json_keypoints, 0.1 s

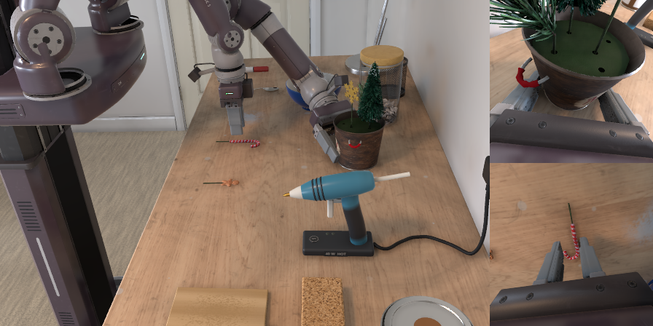R 378 3 50, 3 1 -100, -1 100 1, 28. L 647 -65 21, 45 -77 -45, -86 -50 0, 89. Camera 559 -1079 614, -13 84 -52, 99 11 -8
{"right": {"points": [375.0, 1.5, 169.8, 378.6, -21.2, 49.6, 378.3, 27.1, 50.2]}, "left": {"points": [593.0, 27.4, 74.4, 599.8, -93.0, 21.1, 694.2, -37.9, 20.8]}}

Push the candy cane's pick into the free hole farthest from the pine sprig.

{"right": {"points": [376.6, 9.4, 150.0, 375.0, -15.7, 30.2, 374.7, 32.5, 29.8]}, "left": {"points": [593.2, 27.5, 74.3, 601.7, -91.8, 21.1, 692.5, -39.0, 20.6]}}
